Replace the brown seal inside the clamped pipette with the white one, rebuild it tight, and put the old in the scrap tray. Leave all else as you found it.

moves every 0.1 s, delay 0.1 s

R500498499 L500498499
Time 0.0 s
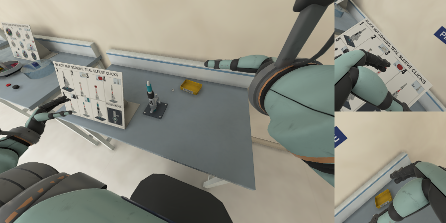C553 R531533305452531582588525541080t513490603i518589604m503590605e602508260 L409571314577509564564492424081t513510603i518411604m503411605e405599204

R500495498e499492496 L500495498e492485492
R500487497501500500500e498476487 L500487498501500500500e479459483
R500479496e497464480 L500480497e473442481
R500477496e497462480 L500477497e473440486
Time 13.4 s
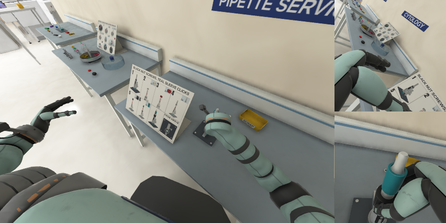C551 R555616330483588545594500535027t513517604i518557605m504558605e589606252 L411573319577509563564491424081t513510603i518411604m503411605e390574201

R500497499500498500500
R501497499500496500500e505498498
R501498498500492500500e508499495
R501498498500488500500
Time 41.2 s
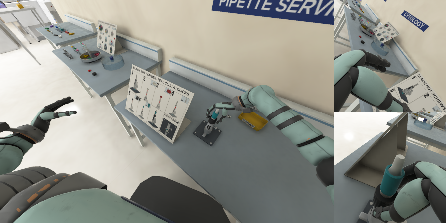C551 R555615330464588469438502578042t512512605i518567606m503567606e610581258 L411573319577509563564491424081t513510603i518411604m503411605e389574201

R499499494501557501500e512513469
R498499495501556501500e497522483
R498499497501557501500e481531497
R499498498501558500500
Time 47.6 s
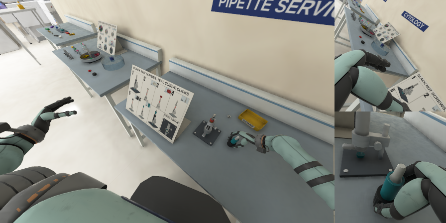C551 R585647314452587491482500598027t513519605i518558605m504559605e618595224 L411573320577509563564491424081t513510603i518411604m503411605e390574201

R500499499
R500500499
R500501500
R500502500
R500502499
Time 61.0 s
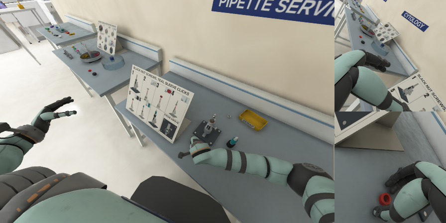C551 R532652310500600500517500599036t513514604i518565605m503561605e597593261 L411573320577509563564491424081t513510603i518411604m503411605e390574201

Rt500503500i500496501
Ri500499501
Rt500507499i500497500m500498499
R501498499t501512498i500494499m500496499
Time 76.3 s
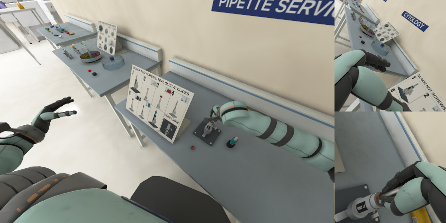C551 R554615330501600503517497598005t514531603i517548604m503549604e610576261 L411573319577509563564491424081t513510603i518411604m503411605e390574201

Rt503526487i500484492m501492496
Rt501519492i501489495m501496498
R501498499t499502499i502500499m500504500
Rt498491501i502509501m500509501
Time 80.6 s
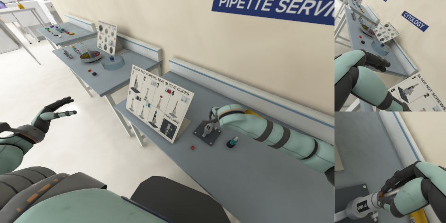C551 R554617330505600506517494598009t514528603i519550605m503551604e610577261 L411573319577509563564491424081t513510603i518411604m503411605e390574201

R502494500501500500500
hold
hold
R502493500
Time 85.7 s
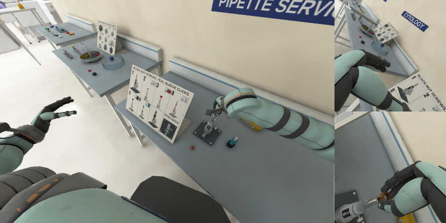C551 R555599330505600507517493598011t511527604i519549605m503551606e611568264 L411573319577509563564491424081t513510603i518411604m503411605e390574201

R537492507501508505500t502510497m501495498
R548500509501511507500t502507498i499495498m501496498
R552503510501512507500
R553504510501513507500t502509497i499494498
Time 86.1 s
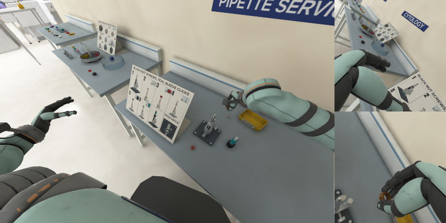C551 R568596333498600507528494596012t511526604i518550605m504551605e617566258 L411573320577509563564491424081t513510603i518411604m503411605e390574201

R552504510501513507500t502513496i499492497
R551505511501512507500t503516495i499491497m500495498
R550508510502512507500t503517494i499489496
R549513510502513507500t503519493i499488495m500494497
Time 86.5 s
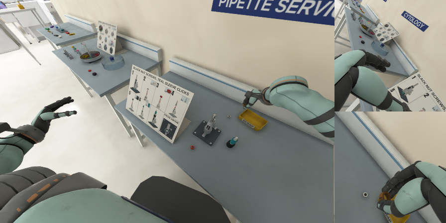C551 R593599339487599510548498588012t512526604i518550605m504550605e622566250 L411573320577509563564491424081t513510603i518411604m503411605e390574201

R548518509502512506500t503521492i499486495m500493497
R544524509502511504500t503522492i499485494m500492497e500507495
R541528508502510502500
R537532507501509501500
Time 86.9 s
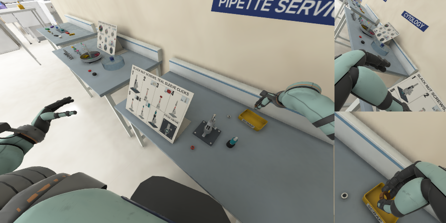C551 R613609344481597515563500578011t512527604i518550605m503550605e623569246 L411573320577509563564492424081t513510603i518411604m503411605e389575201

R535536507501508500500t503520492i498486494m501493497
R533538507502508500500t502517494i498488496
R531537507502508501500t502515495i499489496m501494497
R526531505502507501500t502515495i500490496
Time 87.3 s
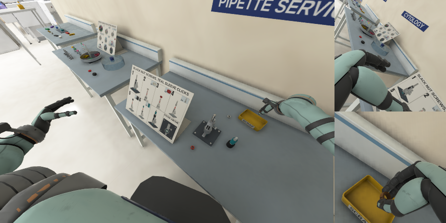C551 R629625347481596519572501569011t513527604i517551605m503550605e620575247 L411573320577509563564491424081t513510603i518411604m503411605e390575201

R519523504501505500500t502514496m501495498
R509512502500503499500t502513496i499490497
Ri499491497m500496499
Rt502513496i499492497
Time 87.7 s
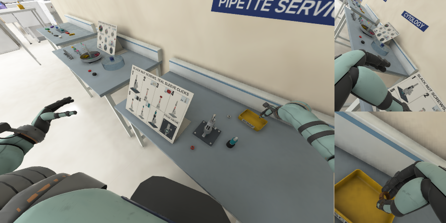C551 R636634348482596521576501565012t513526604i518550605m504550605e616579251 L411573320577509563564491424081t513510603i518411604m503411605e389575201

Rt501510497i499493498m500497499
R500499499
hold
R499504503
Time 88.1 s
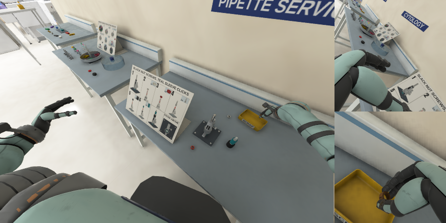C551 R636634349482596521576500565012t513526604i518551606m503550606e616579251 L411573320577509563564491424081t513510603i518411604m503411605e390575201

R498515509
R498522512
R498524512
R499520509t501511497i499491497
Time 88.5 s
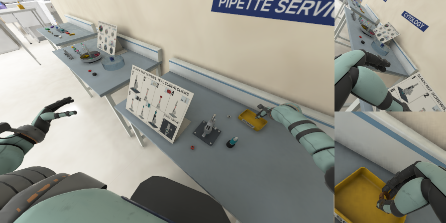C551 R635642353482596520576501565012t513526604i518551606m503550606e611581257 L411573320577509563564491424081t513510603i518411604m503411605e390575201

R499515504t501513496i499490496m500496498
R500511501t501511497i500491497
R500510499t501509497i500493497
R500508499t501511497m501497499
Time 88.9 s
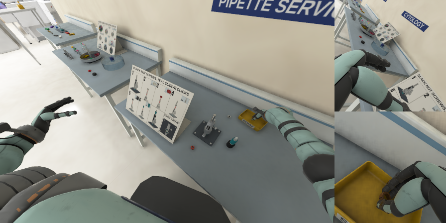C551 R635649355482596521576500565012t513526604i518550605m503550605e603582264 L411573319577509563564491424081t513510603i518411604m503411605e390575201

R500503499i499493497
Rt502513496i499492497
Rt502515495i499491497m500496498
Ri500490497
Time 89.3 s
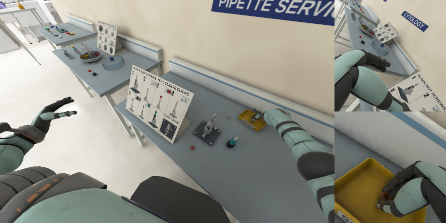C551 R635651355482596521576500565012t513526604i517550605m504550606e600583266 L411573320577509563564491424081t513510603i518411604m503411605e390575201

Rt501508498i500495498m500498499
R500498499t500499500i500499500m501500500
Rt500498500i499501500m500501500
R500497499t500498500i499502500m500502500
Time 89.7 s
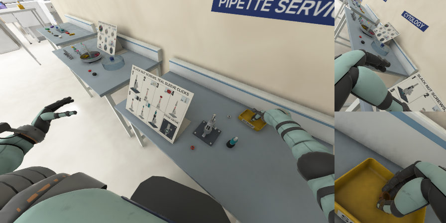C551 R635651355482596521576500565013t513525604i518551605m504551605e600583266 L411573320577509563564491424081t513510603i518411604m503411605e390575201

Rt500498500i500502500m500503500
Rt500498500i500503500m500503500
R500489499t500495500i500505500m500506500
R500473499t500493500i500508500m500509500
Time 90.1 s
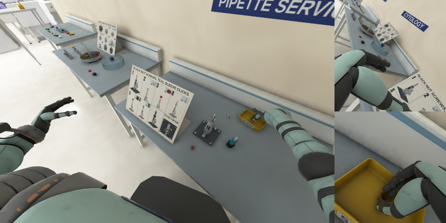C551 R635650355482596521576500565019t512522604i517554605m504554606e601583265 L411573320577509563564491424081t513510603i518411604m503411605e390575201

R497464499t500495500i500507500
R492463501500498500500
R485470503499494498500e512489495
R477481506497489495500i500501500
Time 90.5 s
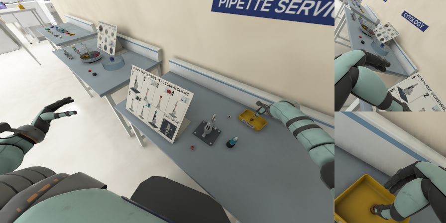C551 R633636355483596520575500566032t512517604i517561605m504562606e609580260 L411573320577509563564492424081t513510603i518411604m503411605e389575201

R471491509495485493500
R467496510495483493500
R465497510495483493500
R464498509495483493500
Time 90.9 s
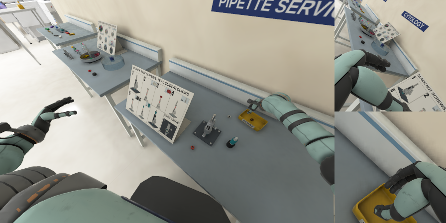C551 R620632359490599510558498581033t512517604i518562605m504562606e608577262 L411573320577509563564491424081t513510603i518411604m503411605e390575201

R466499509495484493500
R468501509495484493500
R475508507496487495500
R486518504
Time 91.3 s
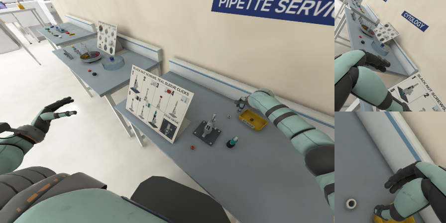C551 R606634363499600501536500593033t512517604i518562605m504562606e602577267 L411573319577509563564491424081t513510603i518411604m503411605e390575201

R495519500
R500509498
R501501498
hold
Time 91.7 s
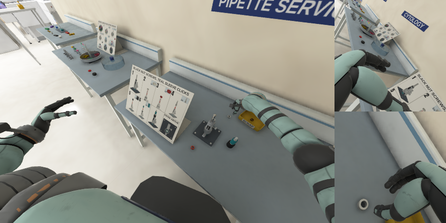C551 R604640364500600500534500594033t512517604i518562605m504562606e598579270 L411573319577509563564491424081t513510603i518411604m503411605e390575201

hold
R497508498t501503500i500498500m500499500
R494518497t501507499i500495499m500497499
R494520497t501502500i500498500m500499500
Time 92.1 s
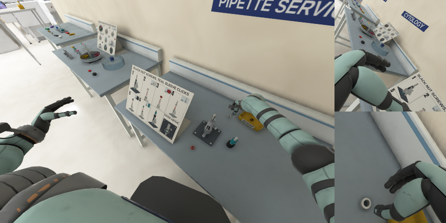C551 R603642364499600500534500594032t512517604i518562605m504562606e597580270 L411573320577509563564491424081t513510603i518411604m503411605e390575201

R495517498m500499500
R498512498
R499508498i500501500m500499500
R500506498
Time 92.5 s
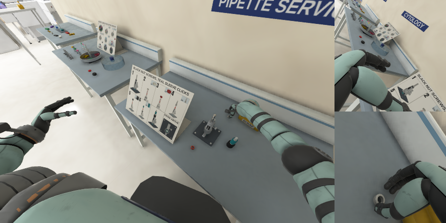C551 R601649363499600500534500594028t513520604i517560605m504561605e593583271 L411573319577509563564491424081t513510603i518411604m503411605e390575201

R500506499
hold
R501500499500500499500t500499500
hold
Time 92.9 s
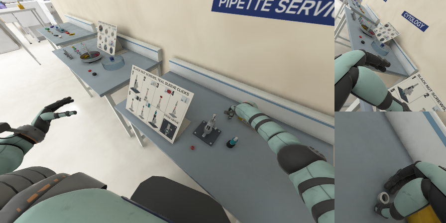C551 R601652363500600500534500594028t513519604i518560605m504560605e591584271 L411573319577509563564491424081t513510603i518411604m503411605e390575201

Rt500504500i500495500m500495500
hold
Rm500495500
Rt500504500i500495500m500495500
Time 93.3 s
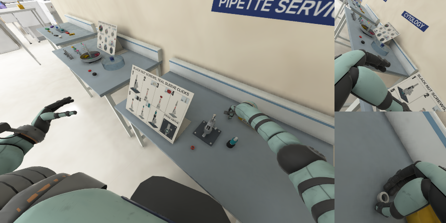C551 R601652363500600500534500594023t513521604i518557605m504557605e591584272 L411573320577509563564491424081t513510603i518411604m503411605e390575201

Rt499504500i500495500m500495500
Ri500495500m500495500
Rt500504500i500494500m500495500
Rt500501500i500498500m500499500
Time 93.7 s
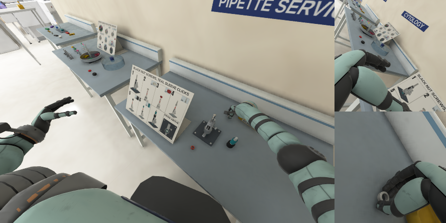C551 R601652363500600500534500594015t513525604i518553606m504552606e591584272 L411573320577509563564491424081t513510603i518411604m503411605e390575201

Rt501506499i500496499m500499499
Rt501511497i500494497m500498498
Rt501513496i500492497m500496498
hold
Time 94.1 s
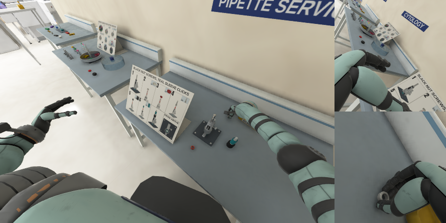C551 R601652363500600500534500594013t513525605i518552606m504551605e591584272 L411573320577509563564491424081t513510603i518411604m503411605e390575201

Rt501513496i499491497m500495498
hold
hold
R500487499
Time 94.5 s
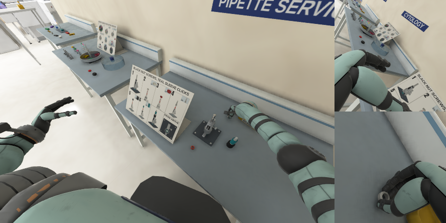C551 R601652363500600500534500594012t513526604i518551605m503550605e591584272 L411573320577509563564491424081t513510603i518411604m503411605e390575201

R500475498
R499467497501499500500e523489492
R496462496e523486492
R494455495500498501500
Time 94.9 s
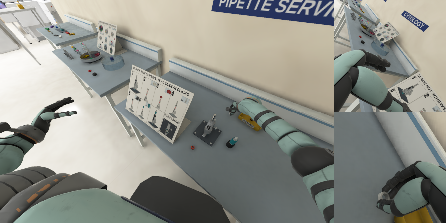C551 R601642363501600501533499594012t513526604i518551605m503550605e597582269 L411573320577509563564491424081t513510603i518411604m503411605e390575201

R493449494499497501500
R492447493499497500500
R490447492500497500500
R486449489500496500500
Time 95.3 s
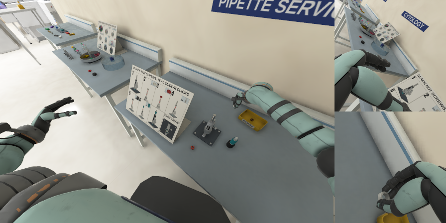C551 R598623361500600500530500595012t513526604i518551605m503550605e606574266 L411573320577509563564491424081t513510603i518411604m503411605e390575201

R481452485500496501500
R473461480499497501500e512483495
R466469476499497500500
R461479472499497500500
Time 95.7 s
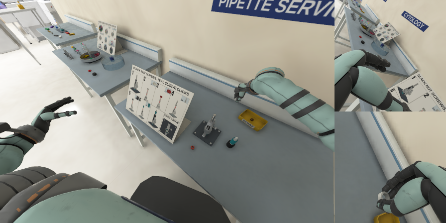C551 R587602353500600501525499597012t513526604i518551605m503550605e612566263 L411573319577509563564491424081t513510603i518411604m503411605e390574201

R458487470500497501500
R457492469500497501500
R457494469499497500500
R457494470499497500500
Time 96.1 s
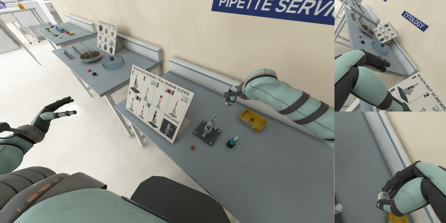C551 R569597340501600501520499598012t513526604i518551605m503550605e614564262 L411573319577509563564491424081t513510603i518411604m503411605e390574201

R460496472499497501500
R473506480
R487514490
R496511496
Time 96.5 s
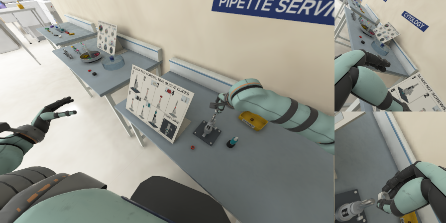C551 R555599331500600501517499598012t513526604i518551605m503550605e612564264 L411573319577509563564491424081t513510603i518411604m503411605e390574201

hold
R500499499
hold
R500499499
R501501499
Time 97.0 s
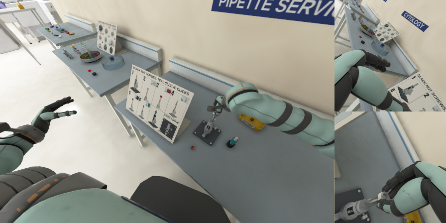C551 R554601330500600500517500598012t513526604i518551605m503550605e611566264 L411573319577509563564491424081t513510603i518411604m503411605e390574201

R501503498
R501504498
R500504499
hold
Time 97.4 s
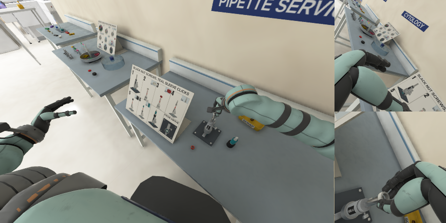C551 R554602330500600500517500598012t513526604i518551605m503550605e611567264 L411573319577509563564491424081t513510603i518411604m503411605e390574201

hold
hold
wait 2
R501500499t500512496
hold
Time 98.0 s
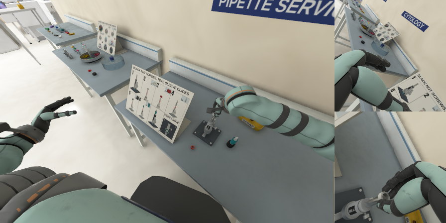C551 R554603330500600500517500599012t513526604i518551605m503550605e611568264 L411573319577509563564491424081t513510603i518411604m503411605e390574201

hold
Rt500515495i500490497m500495498
R500500499t501522491i499485494m501492497
Rt502524491i499484494
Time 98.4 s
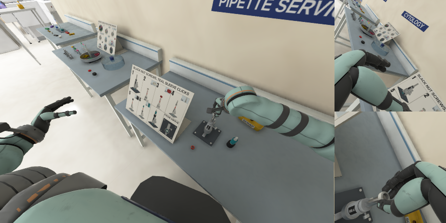C551 R554603330500600500517500598012t513526604i518551605m503550605e611568264 L411573319577509563564491424081t513510603i518411604m503411605e390574201

R501501499m501491497
R501502499
R501504499
R500506499
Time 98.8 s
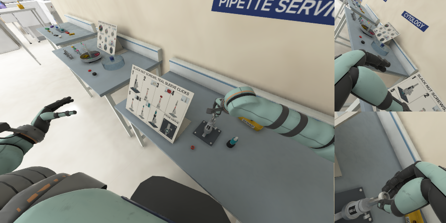C551 R554604330500600500517500598011t512527604i518551605m504550606e611568264 L411573319577509563564491424081t513510603i518411604m503411605e390574201

R500507499
R501508499
R501510499
R500512499
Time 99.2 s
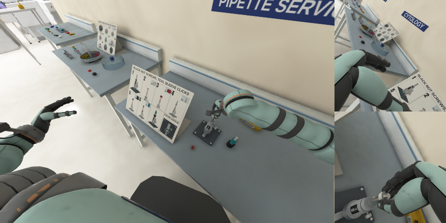C551 R554607330500600500517500598011t512527604i518551605m504550606e611570263 L411573320577509563564491424081t513510603i518411604m503411605e390574201

R500514499
R500516499500499500500
R500516499
R501515499t504524490m500491496
